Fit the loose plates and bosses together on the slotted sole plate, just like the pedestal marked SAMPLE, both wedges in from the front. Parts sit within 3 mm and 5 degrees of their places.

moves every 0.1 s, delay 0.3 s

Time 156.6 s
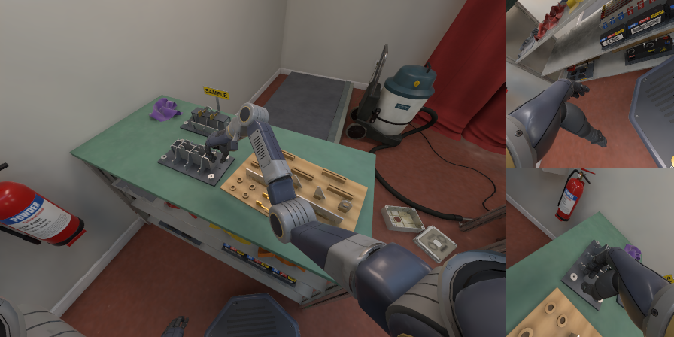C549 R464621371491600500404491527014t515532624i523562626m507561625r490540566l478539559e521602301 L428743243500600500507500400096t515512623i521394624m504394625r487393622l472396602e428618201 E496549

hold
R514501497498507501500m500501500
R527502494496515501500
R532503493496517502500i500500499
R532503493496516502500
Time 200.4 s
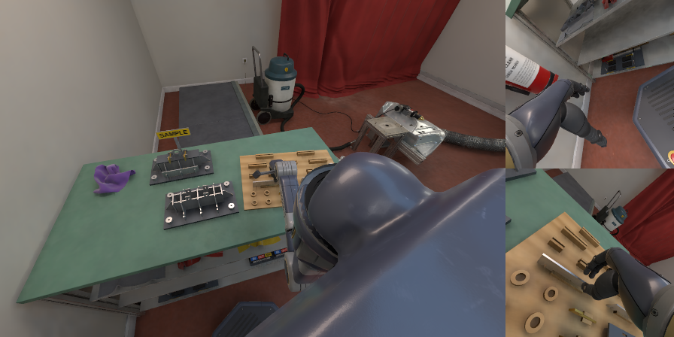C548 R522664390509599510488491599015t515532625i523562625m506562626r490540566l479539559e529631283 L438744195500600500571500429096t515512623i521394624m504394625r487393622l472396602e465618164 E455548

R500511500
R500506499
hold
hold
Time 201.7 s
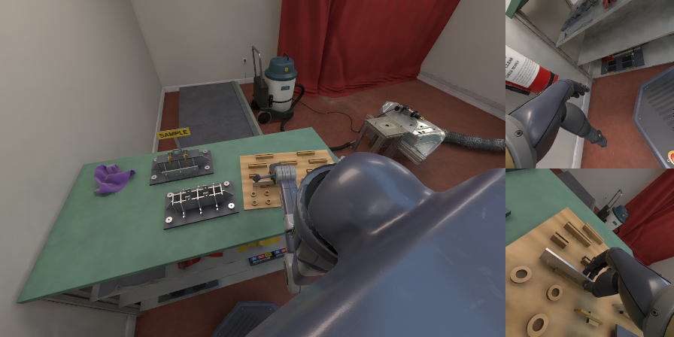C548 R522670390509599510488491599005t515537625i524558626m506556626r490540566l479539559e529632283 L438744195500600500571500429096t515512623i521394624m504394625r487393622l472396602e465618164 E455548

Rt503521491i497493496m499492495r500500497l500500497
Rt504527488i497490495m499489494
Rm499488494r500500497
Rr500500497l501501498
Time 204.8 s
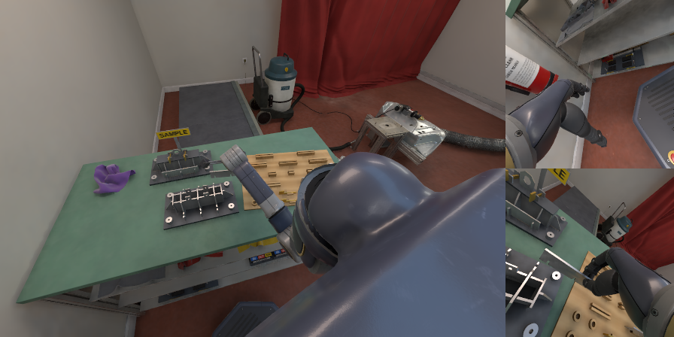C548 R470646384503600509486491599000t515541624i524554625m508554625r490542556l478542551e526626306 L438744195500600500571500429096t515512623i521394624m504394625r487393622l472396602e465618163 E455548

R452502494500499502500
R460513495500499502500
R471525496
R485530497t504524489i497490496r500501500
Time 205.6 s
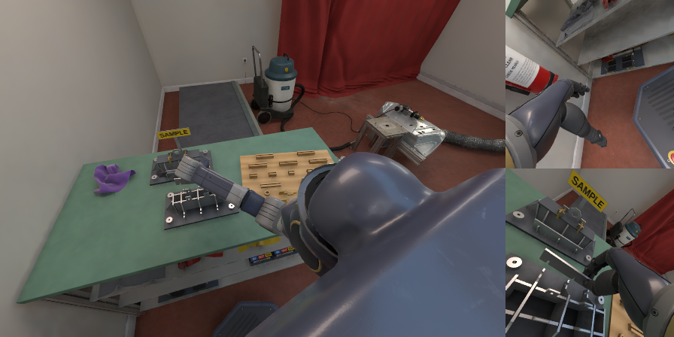C548 R437655381499600509484491598000t515541624i524554625m508554625r490542556l478542551e513620316 L438744195500600500571500429096t515512623i521394624m504394625r487393622l472396602e465618163 E455548

hold
R501499499500495499500
R501499500500490498500
R501498500501489498500
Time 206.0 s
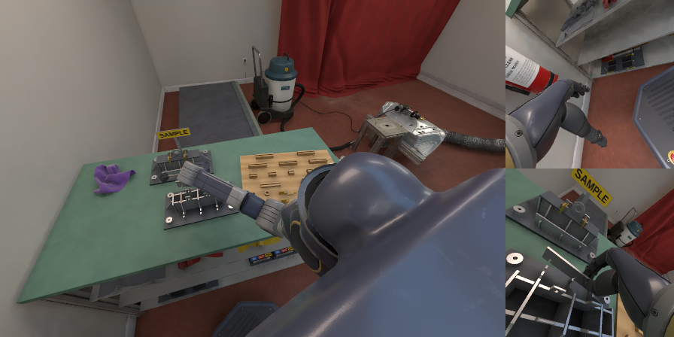C548 R436660381498600509484491598000t516541624i523555625m508553625r490543556l478542551e513621315 L438744195500600500571500429096t515512623i521394624m504394625r487393622l472396602e465618163 E455548

R502498499501490498500
R501499499500494499500
hold
R501498500
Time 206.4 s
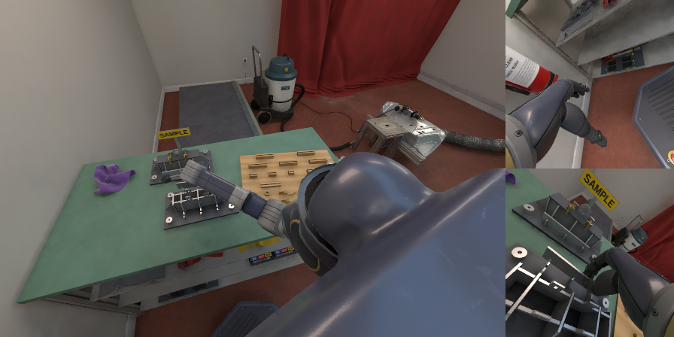C548 R437660381500600509470491595000t516541624i523555625m508553625r490543556l478542551e515621315 L438744195500600500571500429096t515512623i521394624m504394625r487393622l472396602e465618163 E455548

hold
R501498499500500500500
hold
R500499499
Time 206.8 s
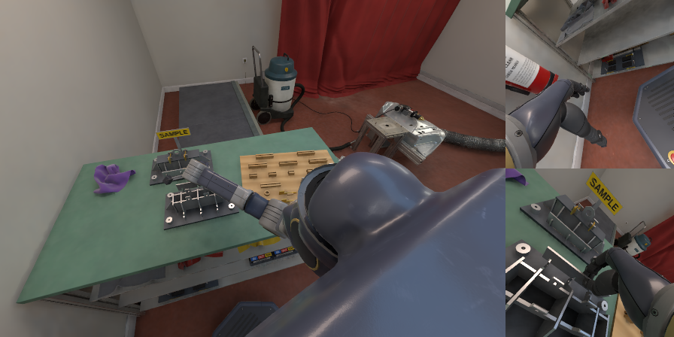C548 R437660381500600509467492594000t516541624i523555625m508553625r490543556l478542551e515621315 L438744195500600500571500429096t515512623i521394624m504394625r487393622l472396602e465618163 E455548

R501500499500499500500
R501501499t502523489
R501503499
R501504499
R501504499
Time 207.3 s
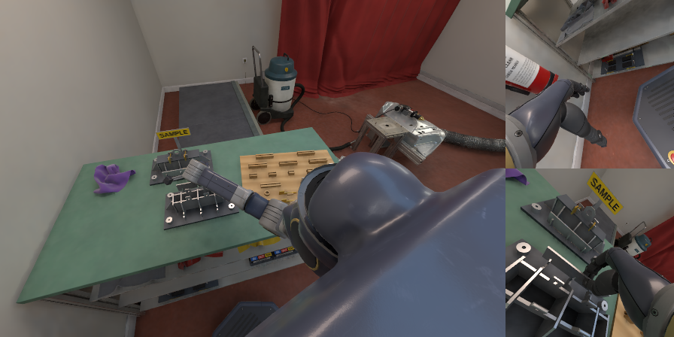C548 R437660381501600509466492594000t516541624i523555625m508553625r490543556l478542551e515621315 L438744195500600500571500429096t515512623i521394624m504394625r487393622l472396602e465618163 E455548

R500504499
R500504499
R501504499
R501504499
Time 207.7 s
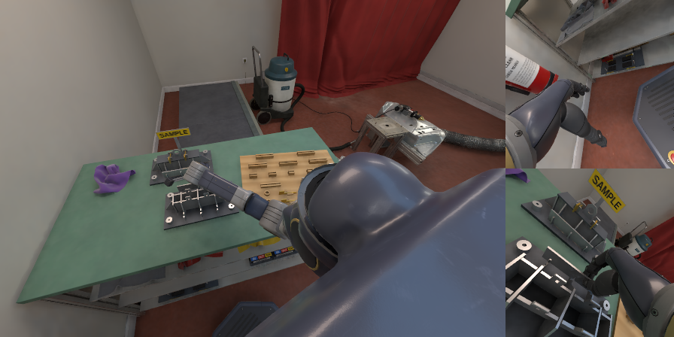C548 R437662381501600509466492594000t516541624i523555625m508553625r490543556l478542551e515621315 L438744195500600500571500429096t515512623i521394624m504394625r487393622l472396602e465618163 E455548

R501504500
R501504499e502500502
R501504499
R501504500
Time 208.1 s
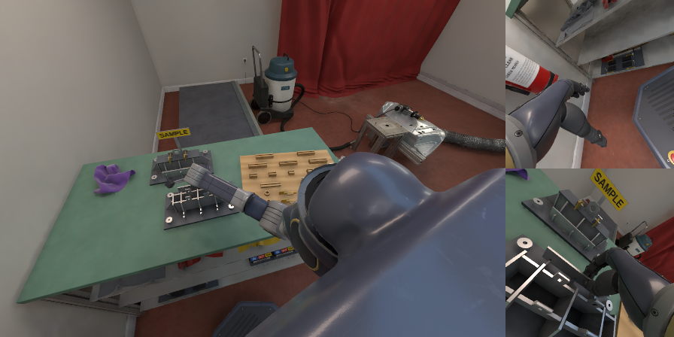C548 R437665381501600509466492594000t516541624i523555625m508553625r490543556l478542551e515622314 L438744195500600500571500429096t515512623i521394624m504394625r487393622l472396602e465618163 E455548

R500504499
R501504499m497487493
R501504499
R501505499
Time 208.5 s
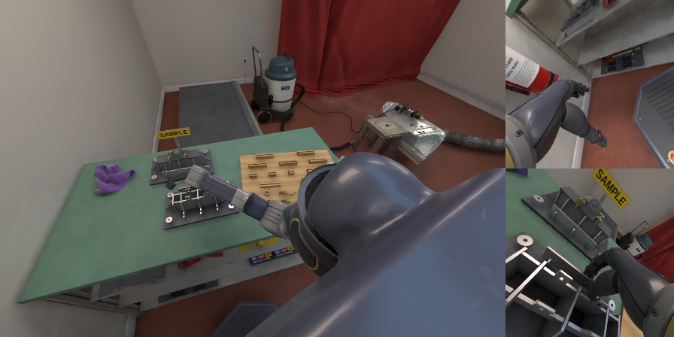C548 R437667381501600509466492594000t516541624i523555625m508553625r490543556l478542551e516622315 L438744195500600500571500429096t515512623i521394624m504394625r487393622l472396602e465618163 E455548

R500503499
hold
R501500499
hold
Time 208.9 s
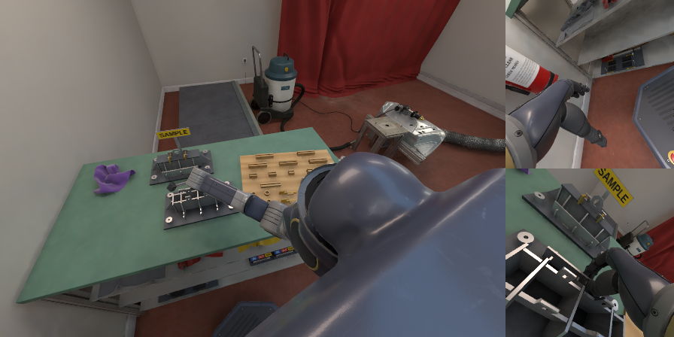C548 R437669381501600509466492594000t516541624i523555625m508553625r490543556l478542551e515622314 L438744195500600500571500429096t515512623i521394624m504394625r487393622l472396602e465618163 E455548

hold
R501501500t500512496i499495498m498493497
Rt501500500i500499500m500499500
Rt500499500i500502500m500502500
R501501499t500498500i500503500m501503500
Rt500497500i500504500m501504500
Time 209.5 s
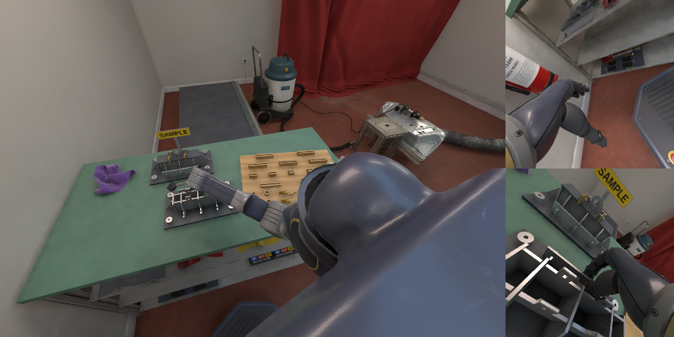C548 R437669381501600509466492594000t516539624i523555625m508553625r490543556l478542551e515622315 L438744195500600500571500429096t515512623i521394624m504394625r487393622l472396602e465618164 E455548

Rt500494500i500506500m500507500r500499502l500499501
Ri500504500m499506500r500500504l501497503
Rm498504500r500499504l500499504
Rt499497500r500497504l500499503
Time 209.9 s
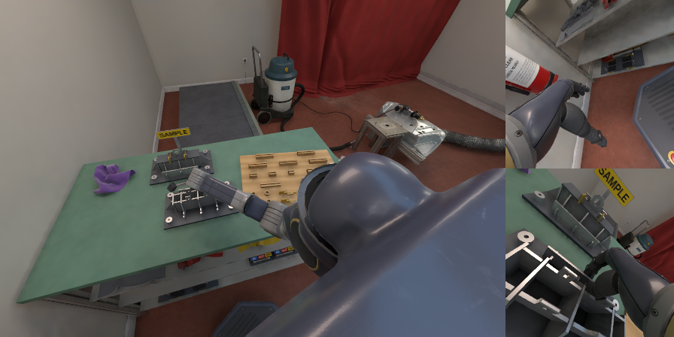C548 R437670381501600509466492594006t516537624i523558625m509557625r490543556l478542551e516622314 L438744195500600500571500429096t515512623i521394624m504394625r487393622l472396602e465618163 E455548

Rm499500500r500498504l501499506
R501488499t498497500r500499505
R502469499
R509458501
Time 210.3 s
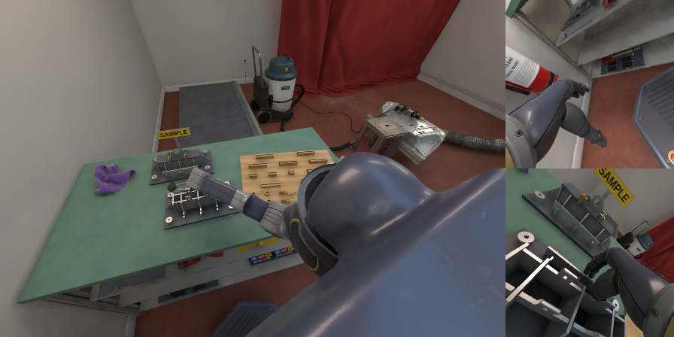C548 R437670381501600509466492594014t516533624i523562625m507562625r490540562l478539556e516622314 L438744195500600500571500429096t515512623i521394624m504394625r487393622l472396602e465618163 E455548

R521460502500501501500t500501500r500500501
R534472503
R545489504499502501500e524509485
R550499505499503501500
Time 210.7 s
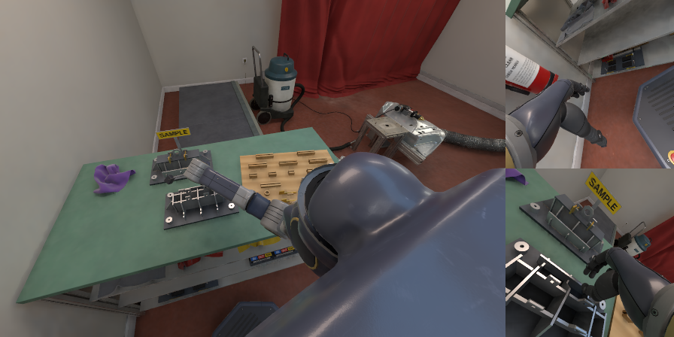C548 R441655381500600509467492594016t514531624i523562625m507562625r490540566l479539559e518622315 L438744195500600500571500429096t515512623i521394624m504394625r487393622l472396602e465618163 E455548

R551503505500502501500
R551503505500502501500
R551503505500503501500
R551503504500503501500
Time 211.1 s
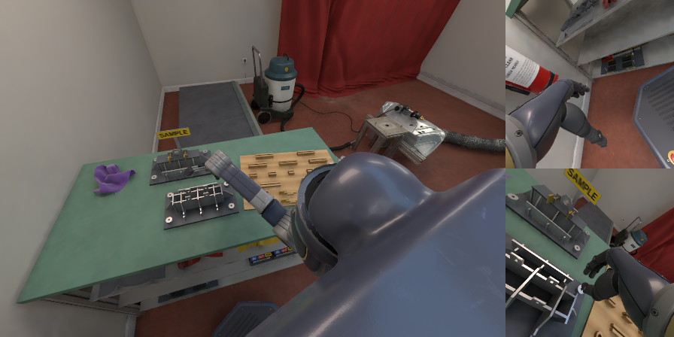C548 R462652383499600508470492595015t515532624i523562625m507562625r490540566l479539559e527627305 L438744195500600500571500429096t515512623i521394624m504394625r487393622l472396602e465618163 E455548

R551503504499503501500
R550503505499502502500
R550503505500502502500
R551504505500503501500
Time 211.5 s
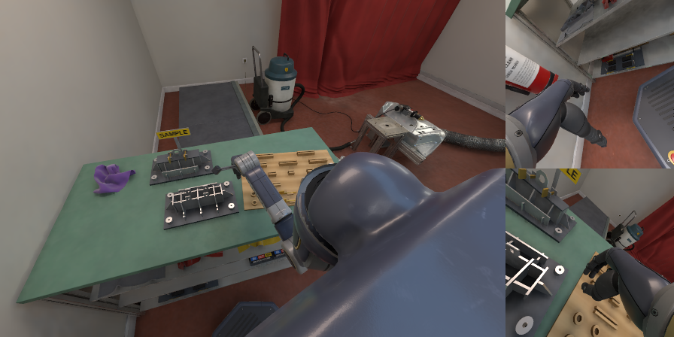C548 R482654386497600508474491596015t515532624i523562625m507562625r490540566l479539559e531630296 L438744195500600500571500429096t515512623i521394624m504394625r487393622l472396602e465618164 E455548

R551503505500503501500
R551503505500503501500
R551503505500503501500
R551503505499502501500
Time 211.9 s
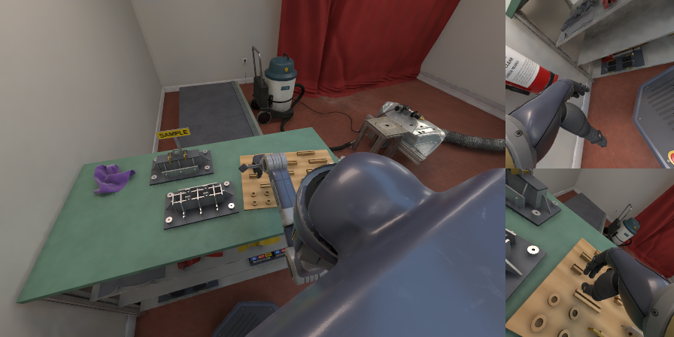C548 R507655388494600508478491597015t515532624i523562625m507562625r490540566l479539559e531631287 L438744195500600500571500429096t515512623i521394624m504394625r487393622l472396602e465618164 E455548

R551503505499502501500e511498506
R550504505500503501500e513497506
R550503504500503501500
R551503504500503501500
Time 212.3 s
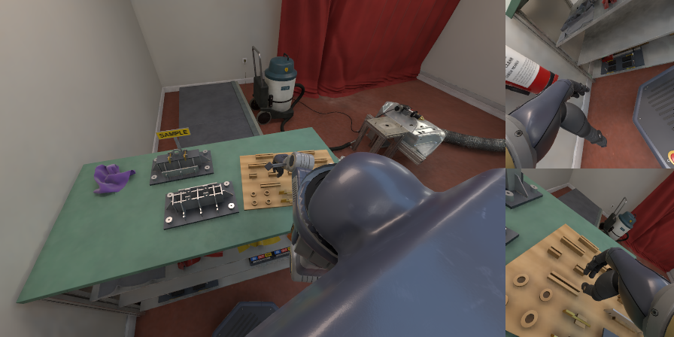C548 R530657391493599507482491598015t515532624i523562625m507562625r490540566l479539559e534630289 L438744195500600500571500429096t515512623i521394624m504394625r487393622l472396602e465618164 E455548

R550503505500502501500
R549503505500502501500
R548504504500503501500
R541507503500503501500
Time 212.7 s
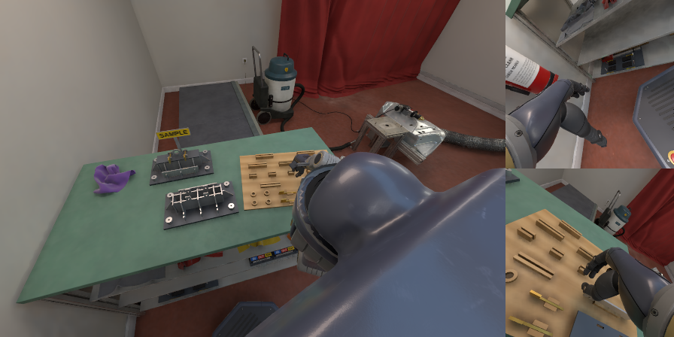C548 R552659393491599508486491599015t515532624i523562625m507562625r490540566l479539559e540629293 L437744195500600500571500429096t515512623i521394624m504394625r487393622l472396602e465618164 E455548

R529512502
R517511501
hold
hold
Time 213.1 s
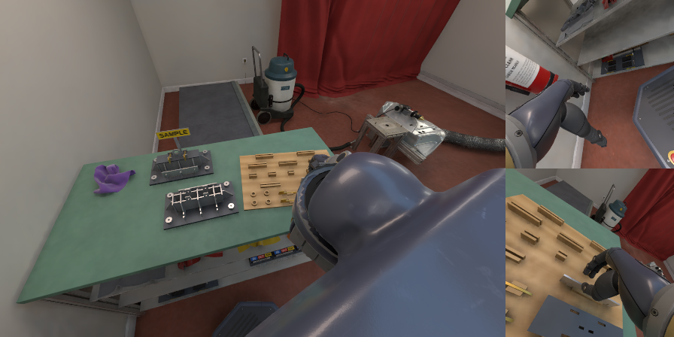C548 R570663395490599508489491599015t515532624i523562625m507562625r490540566l479539559e547626298 L437744195500600500571500429096t515512623i521394624m504394625r487393622l472396602e464618164 E455548

R499499499
hold
hold
R500506499
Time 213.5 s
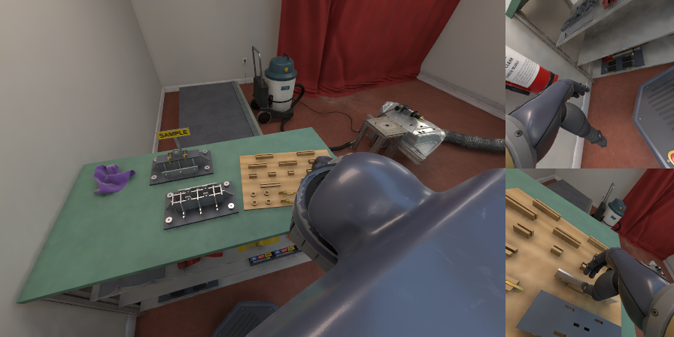C548 R572664395490599508489491599015t515532624i523562625m507562625r490540566l479539559e548625298 L437744195500600500571500429096t515512623i521394624m504394625r487393622l472396602e465618164 E455548

R500512499
R499513499
R499511499
R499506499
R500502499
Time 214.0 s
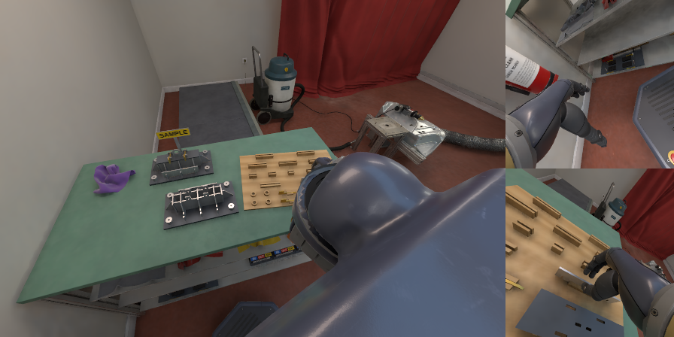C548 R572668395490599508489491599015t515532624i523562625m507562625r490540566l479539559e547626298 L437744195500600500571500429096t515512623i521394624m504394625r487393622l472396602e464618164 E455548

hold
hold
Rt500504500i500496500m500496500
Ri500495500m500495500
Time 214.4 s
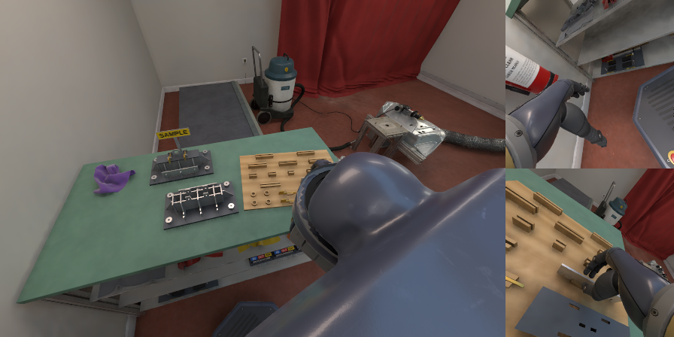C548 R572670395490599508489491599015t515532624i523562625m507562625r490540566l479539559e547626298 L437744195500600500571500429096t515512623i521394624m504394625r487393622l472396602e465618164 E455548

Rt500504500i500495500m500495500
Rt500504500i500495500m500495500
Rt500504500i500495500m500495500
Rt500504500i500494500m500495500
Rt500501500i500499500m500499500
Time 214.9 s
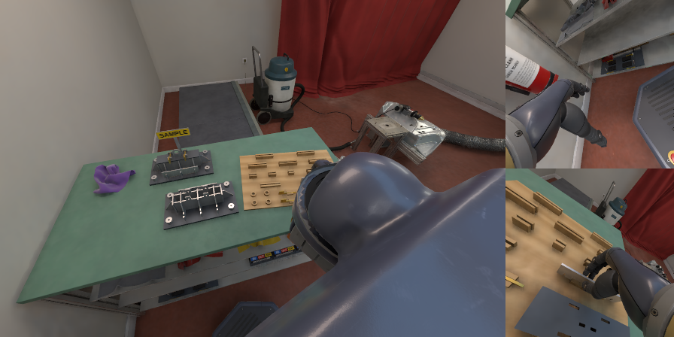C548 R572670395490599508490491599007t515535624i523557625m507557625r490540566l479539559e547626298 L437744195500600500571500429096t515512623i521394624m504394625r487393622l472396602e465618164 E455548

Rt501510496i499495497m499496497r500500499l500501499
Rt503520492i498492496m499492495r500500497l500500498
Rt503525488i497488494m499489493l501500497
Rt503523490m499489494r500500497l501500497
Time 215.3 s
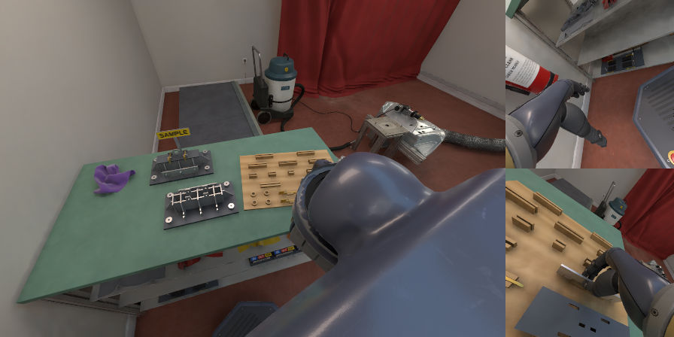C548 R572670395490599508490491599002t515537625i524553626m507554626r490540566l479539559e547626298 L437744195500600500571500429096t515512623i521394624m504394625r487393622l472396602e465618164 E455548

R499496499t503523490r500500497
R500486499r500500497l500500498
R500474499i498488495r500500497l500500498
R495462497
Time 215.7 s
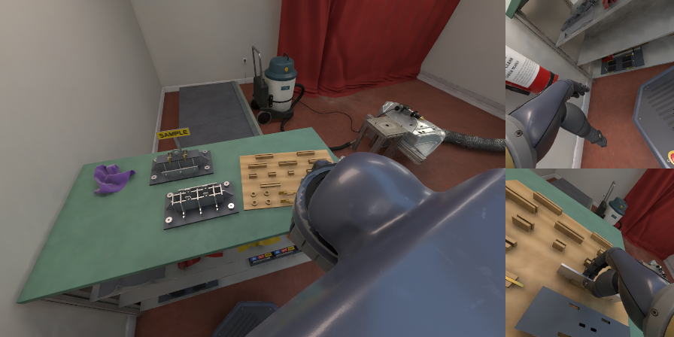C548 R572670395490599508489491599000t515540624i523553625m506553625r490540562l479539556e547626298 L437744195500600500571500429096t515512623i521394624m504394625r487393622l472396602e464618163 E455548

R486458495500499500500r500501497l500501498e502500498
R472469490500498499500e495504492
R461482485500498499500
R454491484500497499500m499488494r499501498l500501499
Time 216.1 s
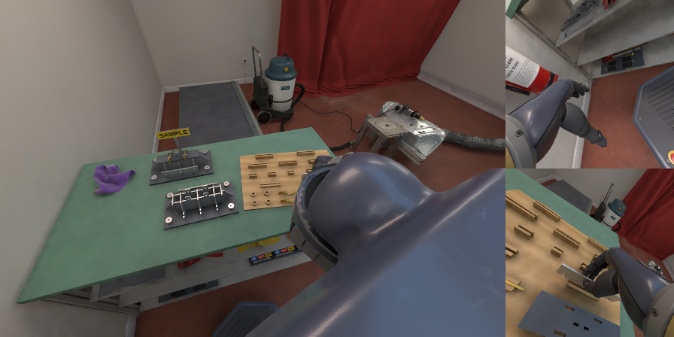C548 R570658394490599508489491599000t515540624i524553625m506553625r490540559l479539554e547626297 L437744195500600500571500429096t515512623i521394624m504394625r487393622l472396602e464618163 E455548

R452496484500497499500
R452498483500498499500
R453498483500498499500r500502499l500501499
R454498483500497499500
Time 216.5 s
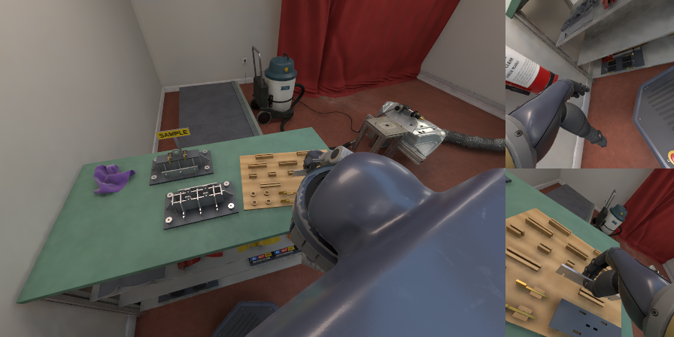C548 R553651389491599508486491599000t515540624i524553625m505553625r490541557l479541552e539629290 L437744195500600500571500429096t515512623i521394624m504394625r487393622l472396602e465618163 E455548

R453498483500497499500
R453497483500497499500
R453497484
R454498484500498499500
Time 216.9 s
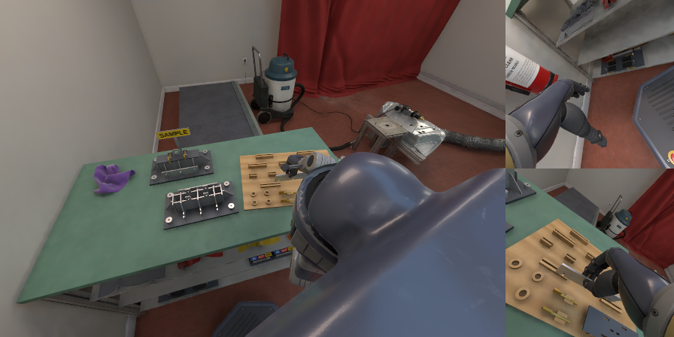C548 R534651382493599508483491598000t515539624i524553625m505553625r490543556l478542551e531631283 L438744195500600500571500429096t515512623i521394624m504394625r487393622l472396602e465618163 E455548

R454498483500497499500
R454498483500497499500
R454498483500497499500
R453498483500497500500
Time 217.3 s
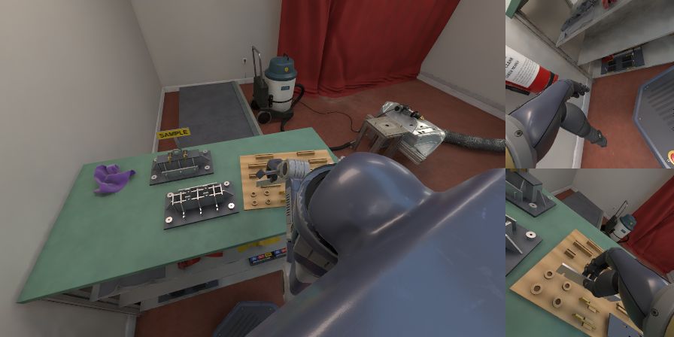C548 R511650374494600508478491597000t515539624i524553625m505553625r490543556l478542551e525632274 L438744195500600500571500429096t515512623i521394624m504394625r487393622l472396602e465618164 E455548

R453498484500498500500
R454498484500498499500
R454498484501497499500
R454498484501497499500
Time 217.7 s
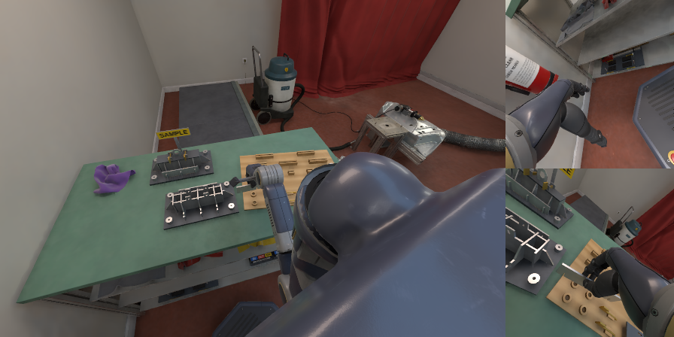C548 R490649367495600507474492596000t515539624i524552625m505553625r490543556l478542551e526632272 L438744195500600500571500429096t515512623i521394624m504394625r487393622l472396602e465618164 E455548

R454498483500497499500e508499532
R454498483500498499500
R456498484500498499500
R454498483500497500500
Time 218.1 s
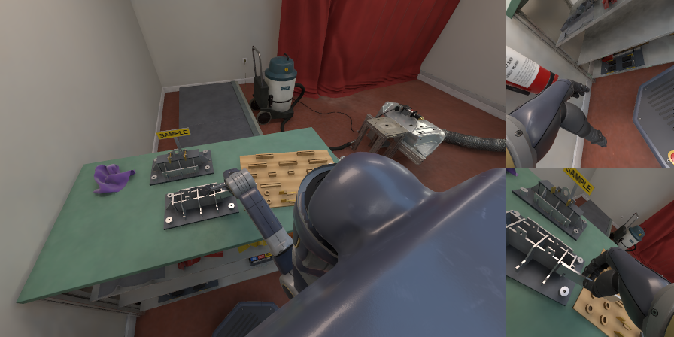C548 R471649360496600508471491595000t515539624i524553625m505553625r490543556l478542551e528632277 L438744195500600500571500429096t515512623i521394624m504394625r487393622l472396602e465618164 E455548

R455500484500498500500
R459508485500498499500
R466516487500498499500
R480522492t502523490i496487495m501488493
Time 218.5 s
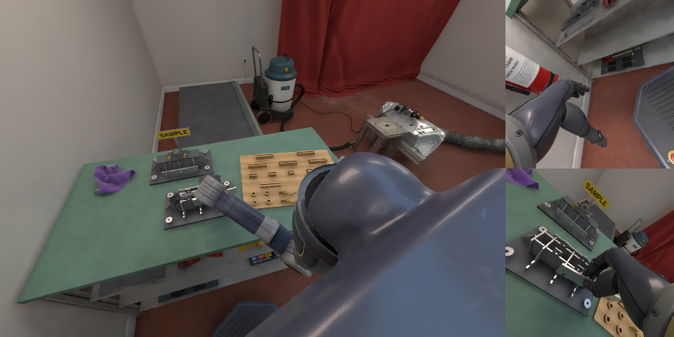C548 R448649352497600508467491594000t515539624i524552625m505553625r490543556l478542551e526628300 L438744195500600500571500429096t515512623i521394624m504394625r487393622l472396602e465618163 E455548

R492522496
R499514498
Ri498488495m497491495
hold
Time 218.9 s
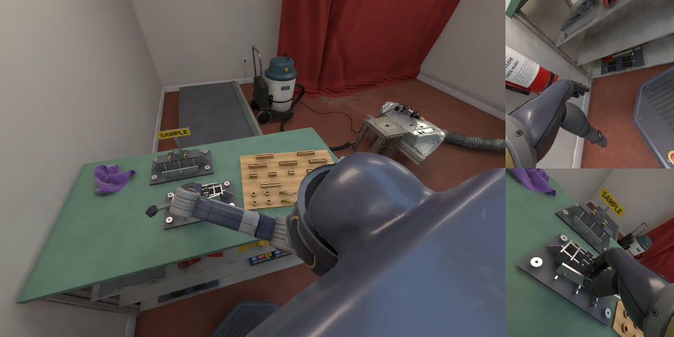C548 R436657348499600508465492593000t515539624i523552625m507553625r490543556l478542551e522627304 L438744195500600500571500429096t515512623i521394624m504394625r487393622l472396602e465618164 E455548

hold
R501498500501504501500t503523490m498489494e498498505
R500498500502509501500
R500498501502511501500
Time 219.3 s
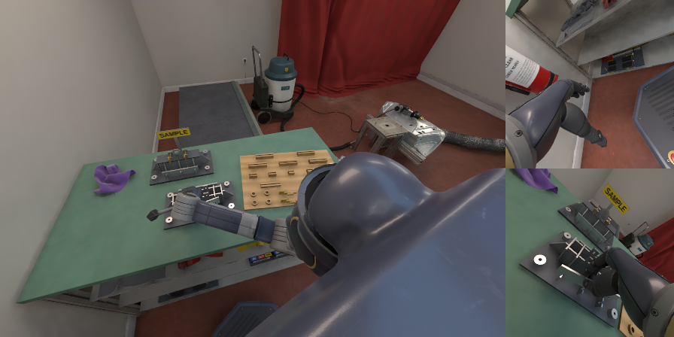C548 R435659348498600508465492593000t514539624i524552625m507553625r490543556l478542551e521627304 L438744195500600500571500429096t515512623i521394624m504394625r487393622l472396602e465618164 E455548

R501498500501510500500
R501498500501506500500
Rt504524489m499488493
hold
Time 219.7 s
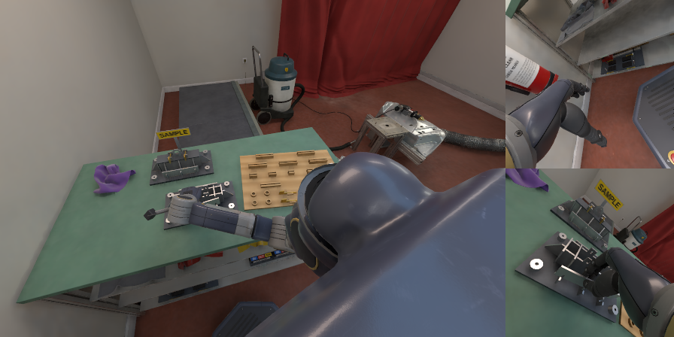C548 R435659348498599510477489597000t514539624i524552625m507554625r490543556l478542551e519626306 L438744195500600500571500429096t515512623i521394624m504394625r487393622l472396602e465618164 E455548

hold
R501499499
hold
R502500499
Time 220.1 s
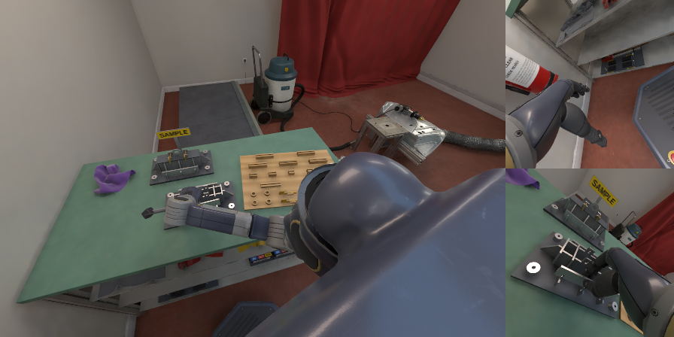C548 R435659348498599511481489597000t514539624i524551625m508553625r490543556l478542551e518626306 L438744195500600500571500429096t515512623i521394624m504394625r487393622l472396602e465618164 E455548

hold
hold
hold
R501499499500501499500
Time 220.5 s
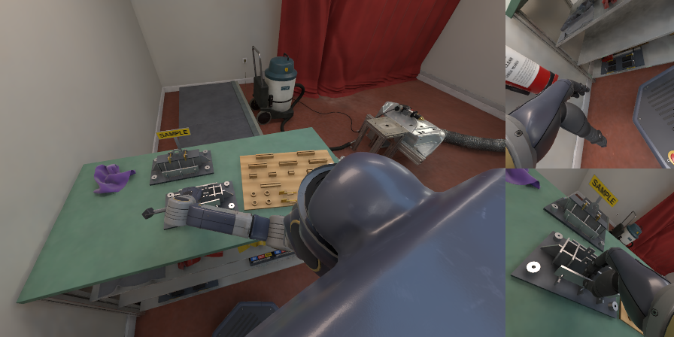C548 R435659348498599511481489597000t515539624i524552625m509553625r490543556l478542551e518626306 L438744195500600500571500429096t515512623i521394624m504394625r487393622l472396602e465618164 E455548

R501500498501504499500t505524490
R501501499502505499500
R501503499
R501504499
R501505499
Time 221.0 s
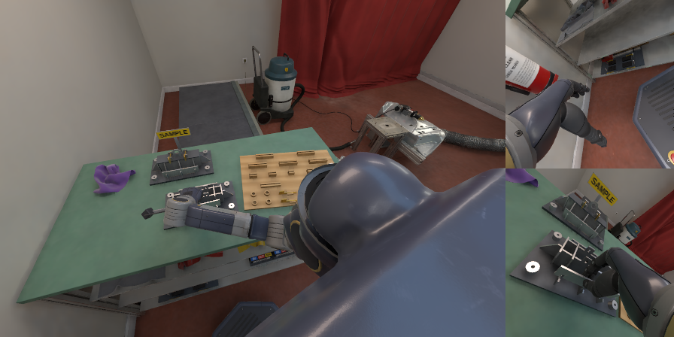C548 R435660348499599512484488598000t515539624i524552625m509553625r490543556l478542551e517626307 L438744195500600500571500429096t515512623i521394624m504394625r487393622l472396602e465618164 E455548

R501504499
R501504499
R501504499
R501505499
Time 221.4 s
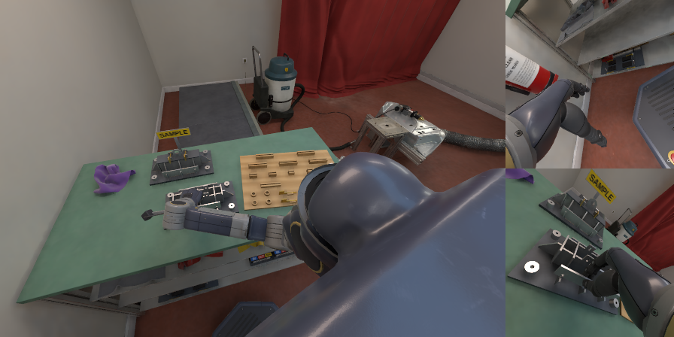C548 R435662348500599513485488598000t515539624i524552625m509553625r490543556l478542551e517626306 L438744195500600500571500429096t515512623i521394624m504394625r487393622l472396602e465618164 E455548

R501504500
R501504500
R501504499
R501504499
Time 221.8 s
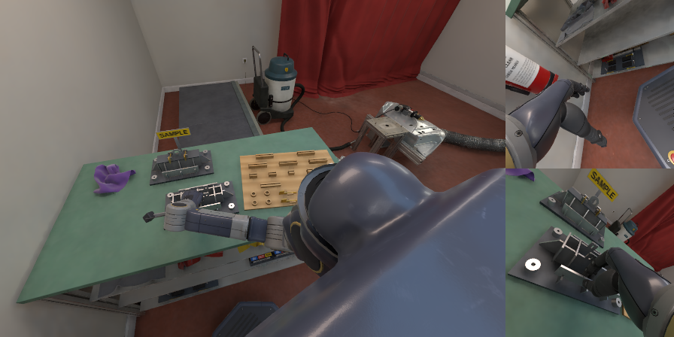C548 R435664348500599513485488598000t515539624i524552625m509553625r490543556l478542551e517626306 L438744195500600500571500429096t515512623i521394624m504394625r487393622l472396602e465618164 E455548

R501504499504500501500
R501505498509500502500
R501505497509500502500
R501504498t506524489i497490495m496488493
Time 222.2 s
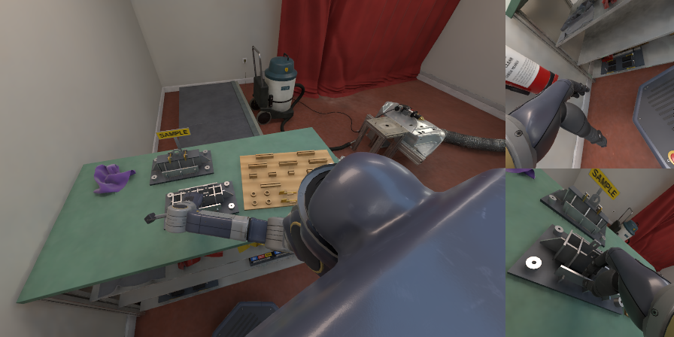C548 R435667348500599514485487598000t515539624i524552625m509553625r490543556l478542551e518627304 L438744195500600500571500429096t515512623i521394624m504394625r487393622l472396602e465618164 E455548

R501503500
R501502500
hold
hold
